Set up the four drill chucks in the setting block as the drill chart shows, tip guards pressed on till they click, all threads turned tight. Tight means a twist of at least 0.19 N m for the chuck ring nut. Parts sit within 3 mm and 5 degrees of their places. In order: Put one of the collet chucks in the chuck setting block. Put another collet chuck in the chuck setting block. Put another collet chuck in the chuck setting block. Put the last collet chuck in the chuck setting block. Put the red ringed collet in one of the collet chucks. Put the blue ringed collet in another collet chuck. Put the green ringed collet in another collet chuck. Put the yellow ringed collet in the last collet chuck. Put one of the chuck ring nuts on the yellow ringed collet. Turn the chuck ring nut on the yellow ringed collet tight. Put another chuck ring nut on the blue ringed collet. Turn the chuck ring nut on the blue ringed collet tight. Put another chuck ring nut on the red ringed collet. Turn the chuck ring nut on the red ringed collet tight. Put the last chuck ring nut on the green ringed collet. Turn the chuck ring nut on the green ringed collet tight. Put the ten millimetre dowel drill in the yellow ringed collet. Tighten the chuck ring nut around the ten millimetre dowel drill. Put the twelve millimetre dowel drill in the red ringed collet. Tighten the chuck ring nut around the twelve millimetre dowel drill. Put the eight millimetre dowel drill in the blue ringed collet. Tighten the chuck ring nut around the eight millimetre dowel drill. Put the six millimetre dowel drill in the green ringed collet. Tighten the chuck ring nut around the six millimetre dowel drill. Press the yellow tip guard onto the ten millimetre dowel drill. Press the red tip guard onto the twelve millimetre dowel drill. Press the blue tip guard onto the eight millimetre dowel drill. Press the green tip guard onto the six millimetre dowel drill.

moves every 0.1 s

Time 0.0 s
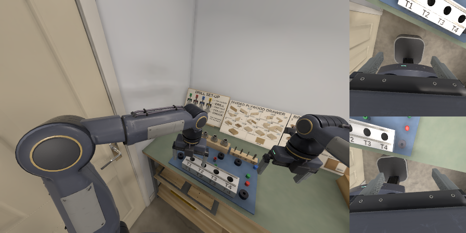C533 R599607307500600500596500473110e588541229 L519611325500600500596500473110e452540285 E516534

R499499499 L499499499
R499496499 L499497499
R499490499e500491500 L499490499e500491500
R499482499e500482500 L500481499e500482500
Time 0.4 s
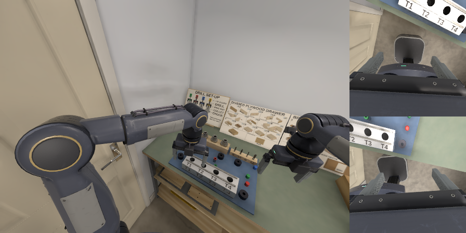C534 R599606307500600500596500473110e588541229 L519610325500600500596500473110e452540285 E516534

R499477499e500477500 L500476499e500477500
R499477499e500478501 L499478499e500478500
R499482499e500480501 L499483499e500480501
R500490499 L499491499
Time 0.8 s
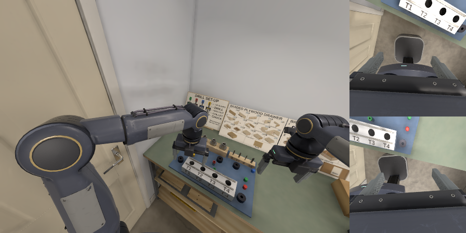C533 R599607307500600500596500473110e588542229 L519611325500600500596500473110e452541285 E516534

hold
R500500499
hold
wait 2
B500499495
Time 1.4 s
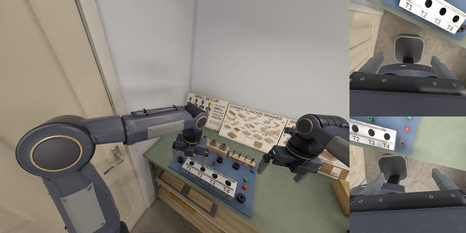C533 R599607307500600500596500473110e588541230 L519611325500600500596500473110e452540285 E516534

B501498487
B502497476
B503497466
B504495456
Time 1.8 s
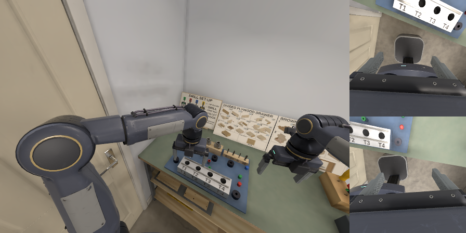C533 R599607307500600500596500473110e588541230 L519611325500600500596500473110e452540285 E516534

B504494448
B505493439
B506492432
B506491426
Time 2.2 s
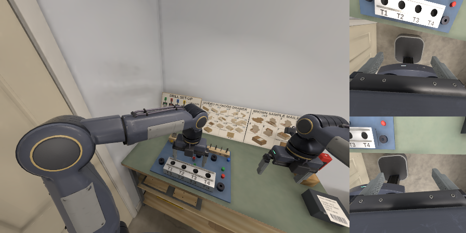C533 R599607307500600500596500473110e588541230 L519611325500600500596500473110e452540285 E516534

B506490420
B506490419
B507490417
B507490416
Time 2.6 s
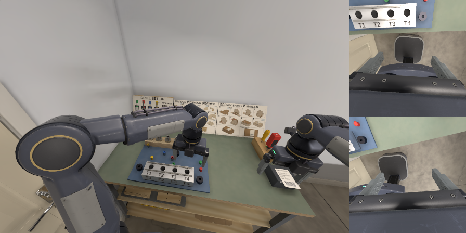C534 R599607307500600500596500473110e589541227 L519611325500600500596500473110e454540287 E516534

B506490417
B506490421
B506491424
B506492430
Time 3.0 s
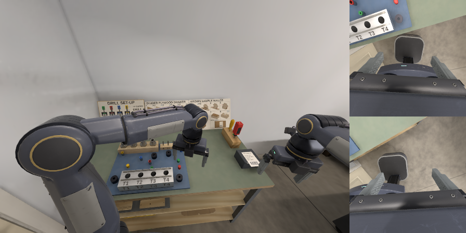C533 R599607307500600500596500473110e588541228 L519610325500600500596500473110e454540287 E516534

B505492436
B504493445
B504494452
B503496461
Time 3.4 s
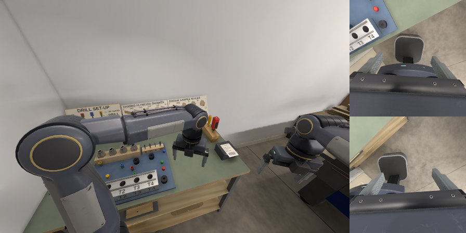C534 R599607307500600500596500473110e588541228 L519611325500600500596500473110e453540286 E516534

B502497472
B501498483
R498499499
hold
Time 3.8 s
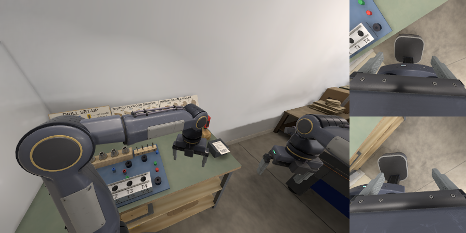C533 R599607307500600500596500473110e588541229 L519611325500600500596500473110e452540285 E516534

hold
hold
hold
E503501
E521506
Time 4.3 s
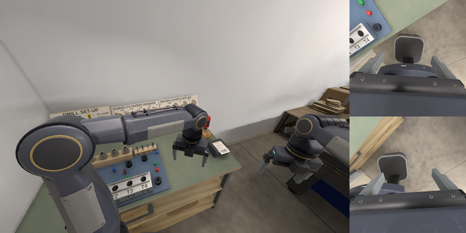C534 R599607307500600500596500473110e588541229 L519611325500600500596500473110e452540285 E516534

E551515
E585525
E609533
E615535
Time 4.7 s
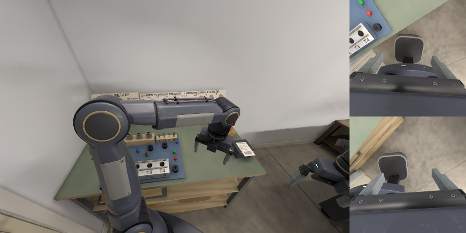C538 R619605277500600500585500447110e586539206 L547608317500600500585500447110e471538298 E532539

E601530
E571521
hold
hold
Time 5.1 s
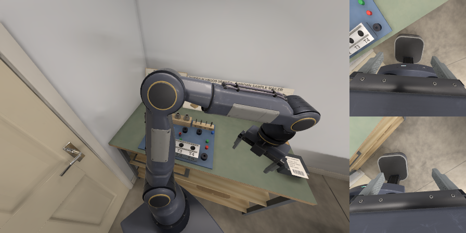C544 R629602235500600500561500421110e574537180 L576606298500600500561500421110e499536306 E552545

hold
hold
hold
hold
L494504513500498500460
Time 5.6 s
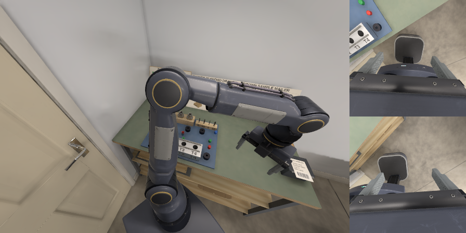C545 R630602233500600500559500420110e573537179 L577606296500600500560500420110e500535306 E554545

L489508527500496500460
L484512540500494500460
L481514547500493500500
L480516550500492500460
